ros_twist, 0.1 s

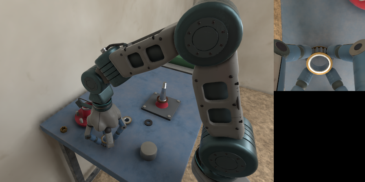R 535 10 39, 0 0 -100, -47 -88 0, 41, tips 0 -31 157, 31 0 157, 0 30 157, -29 0 157. Base. Camera 212 233 534, 52 -62 -59, -76 -65 2

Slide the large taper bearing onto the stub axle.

twist: {linear: {x: -0.012, y: -0.148, z: 0.106}, angular: {x: -0.01, y: -0.02, z: -0.29}}
gripper: {position: 0.026}
thumb: {thumb_x: 0.000, thumb_y: 0.000, thumb_z: 0.000}
index: {index_x: 0.000, index_y: 0.000, index_z: 0.000}
middle: {middle_x: 0.000, middle_y: 0.000, middle_z: 0.000}
ring: {ring_x: 0.000, ring_y: 0.000, ring_z: 0.000}
cmd_vel: {linear: {x: 0.000, y: 0.000}, angular: {z: 0.00}}
